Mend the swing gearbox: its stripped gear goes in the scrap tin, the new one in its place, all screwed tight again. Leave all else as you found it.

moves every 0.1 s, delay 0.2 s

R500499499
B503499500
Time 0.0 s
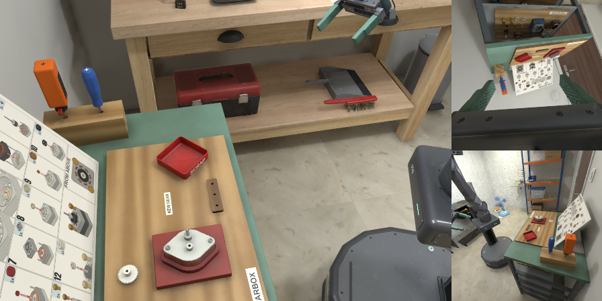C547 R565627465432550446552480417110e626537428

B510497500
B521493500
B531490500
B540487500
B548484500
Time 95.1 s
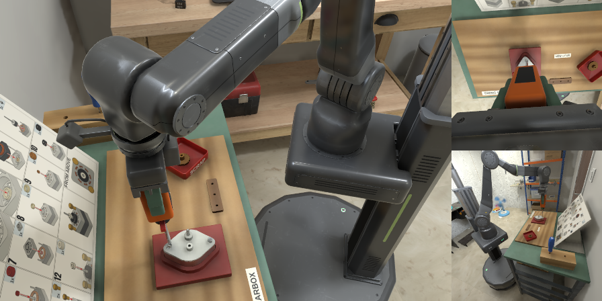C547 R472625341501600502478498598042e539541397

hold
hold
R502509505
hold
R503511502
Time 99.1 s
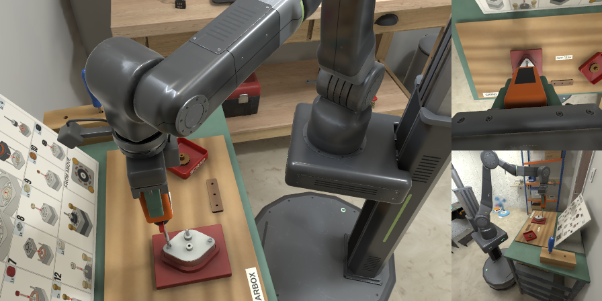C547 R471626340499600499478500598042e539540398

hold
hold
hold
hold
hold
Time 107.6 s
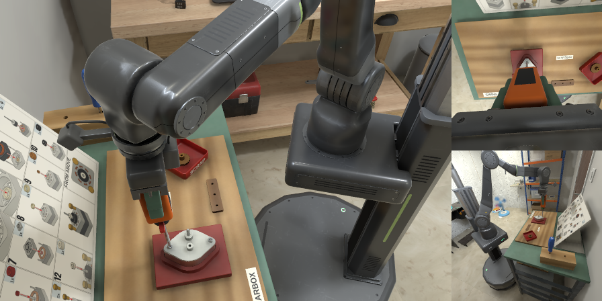C547 R471626340499600499478501598042e539541397

hold
hold
hold
hold
hold
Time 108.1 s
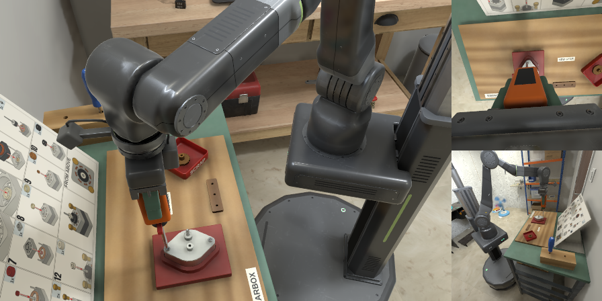C547 R470626340497600498478501598042e539540398

hold
hold
hold
hold
hold
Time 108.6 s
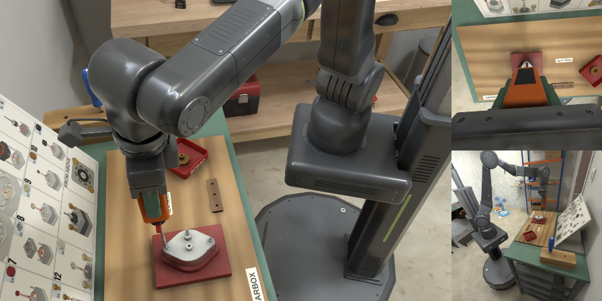C547 R470626341496600500478499598042e540540398

hold
hold
hold
hold
hold
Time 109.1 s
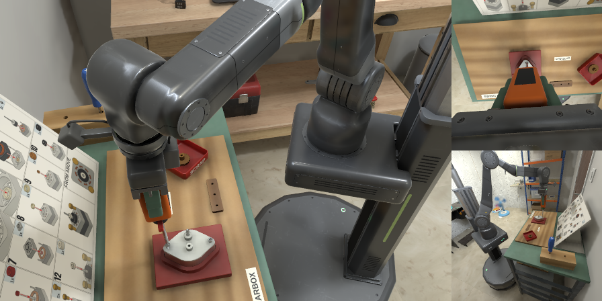C547 R471626341499600501478499598042e539540397

hold
hold
hold
hold
hold
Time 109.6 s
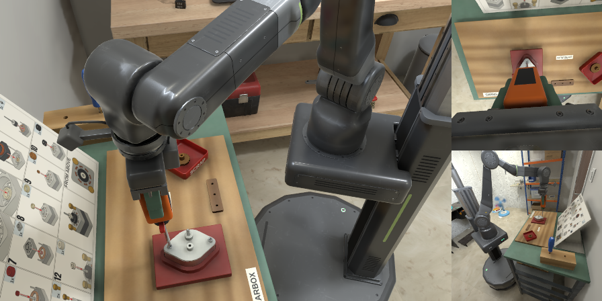C547 R471626340499600499478501598042e539541397

hold
hold
hold
hold
hold
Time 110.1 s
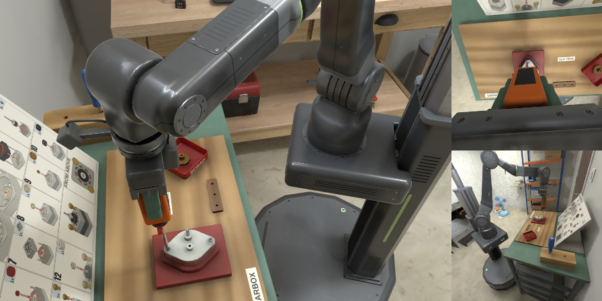C547 R470626340497600498478501598042e539540398

hold
R499505502
R502502504
R504500501
R502498500
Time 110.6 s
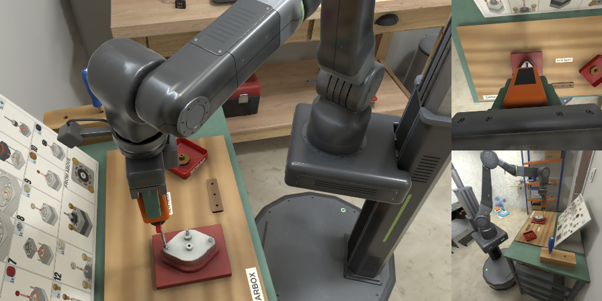C547 R470626341497600500478499598042e540540398

R501497501
hold
hold
hold
hold
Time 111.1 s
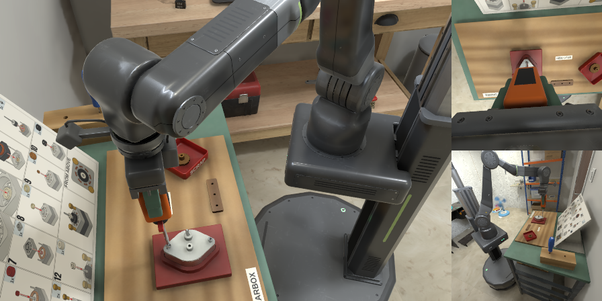C547 R471626341499600500478500598042e539540398

R502499500
R502499500500500501500
R502498501499500502500
R502498501
R502498501500500501500
